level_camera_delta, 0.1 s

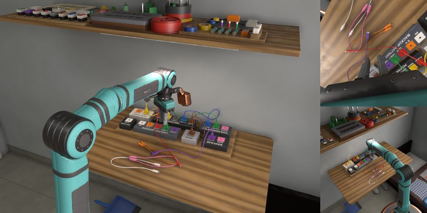R 19 694 1128, -2 100 -1, -54 -1 84, 22. Base. Camera 864, 0 48 88, 100 -1 0

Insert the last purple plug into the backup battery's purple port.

R500535479495523509500 B500500500
